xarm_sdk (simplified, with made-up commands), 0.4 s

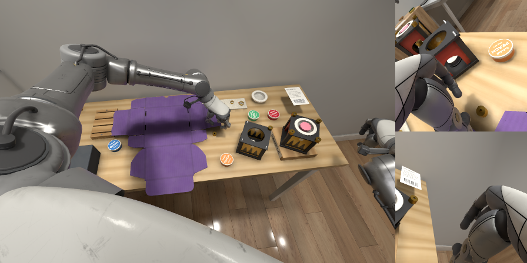R 625 -335 993, 31 -6 -95, 95 0 31, 14, tips 16 29 122, 18 72 124, 7 47 80, -11 43 71. L 584 140 854, 0 0 -100, 0 100 0, 15, tips 16 -29 122, 18 -72 123, 7 -47 80, -11 -44 71. Base. Head 24 56. Camera 121 28 1511, 51 23 -83, 40 -92 0
right.set_servo_cartesian([625.1, -335.4, 993.1, 162.2, 3.1, 89.2])
right.set_gripper_position(114)
right.move_thumb(16.2, 29.4, 122.3)
right.move_index(17.6, 72.2, 123.8)
right.move_middle(6.8, 46.9, 80.1)
right.move_ring(-10.7, 43.4, 71.3)
left.set_servo_cartesian([583.9, 140.4, 853.8, -179.9, 0.2, 179.7])
left.set_gripper_position(124)
left.move_thumb(16.1, -28.5, 122.0)
left.move_index(17.6, -72.3, 123.2)
left.move_middle(6.6, -47.4, 80.3)
left.move_ring(-10.6, -43.9, 70.8)
base.move(0.0, 0.0, 0.0)
head.move(23.8, 56.0)

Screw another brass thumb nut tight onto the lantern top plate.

right.set_servo_cartesian([624.9, -335.3, 993.2, 162.2, 3.1, 89.2])
right.move_thumb(16.5, 29.7, 122.5)
right.move_index(17.7, 72.3, 123.9)
right.move_middle(6.6, 47.1, 80.4)
right.move_ring(-10.6, 43.2, 71.0)
left.set_servo_cartesian([571.7, 143.7, 821.0, -180.0, 0.2, 179.7])
left.set_gripper_position(123)
left.move_thumb(15.9, -28.3, 121.8)
left.move_index(17.3, -72.4, 123.2)
left.move_middle(6.5, -47.5, 80.3)
left.move_ring(-10.6, -43.8, 70.6)
head.move(23.7, 56.0)
